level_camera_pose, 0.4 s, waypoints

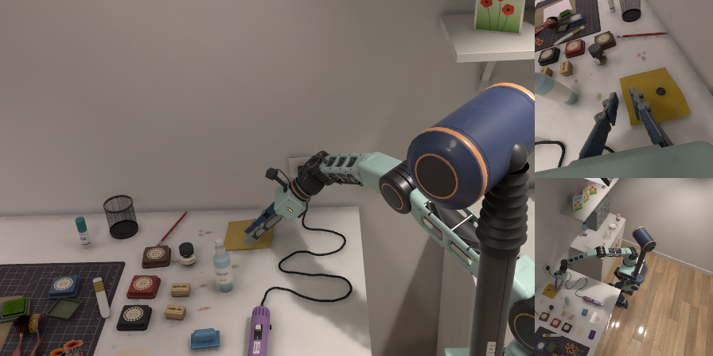R -127 1122 1486, -71 70 5, 6 -1 100, 28. Camera 1176, -4 54 84, 100 8 0
R468780621429570505506499600028

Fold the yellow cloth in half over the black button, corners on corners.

R466787622429570505506500600028
